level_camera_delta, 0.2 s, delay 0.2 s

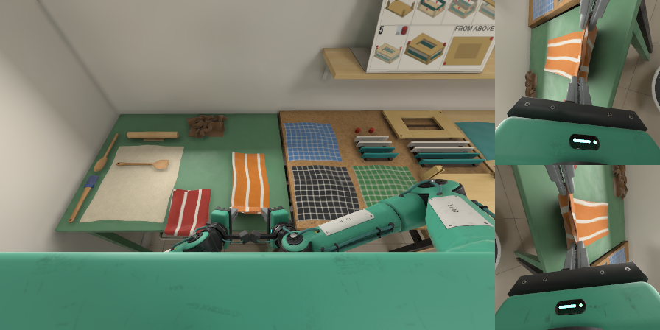R 60 636 242, -31 63 72, 0 -75 66, 3. L -47 635 240, 31 63 71, 0 75 -66, 3. Base. Head 0 55. Camera 1506, 0 82 57, 100 0 0

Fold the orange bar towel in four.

R502466544474500500501 L502467543474500500501 B500500500
